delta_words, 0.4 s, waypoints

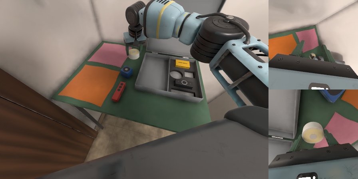R -3 339 529, -6 98 21, -96 0 -28, 70. L -245 21 466, -7 78 62, 67 -42 61, 59. Base. Camera 418, 0 81 58, 100 0 0

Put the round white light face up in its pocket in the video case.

R right 139 up 18 near 75 tipnear 1 ccw 16 close 6 L right 1 B500500500
